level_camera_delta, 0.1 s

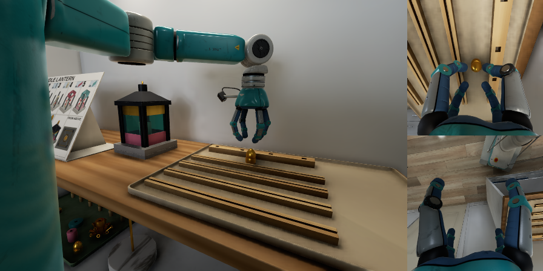R 369 -64 -113, 0 100 0, -15 0 99, 126, tips 0 -73 123, 72 0 123, 0 72 123, -72 0 123. L 126 107 484, -1 100 -1, -24 0 97, 40, tips 0 27 123, 27 0 123, 0 -27 123, -27 0 123. Base. Head 51 12. Camera 987, 0 21 98, 100 0 0

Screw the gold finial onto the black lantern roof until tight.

R499500500 L504511501500500500501t500500500i500500500m500500500r500500500 B500500500
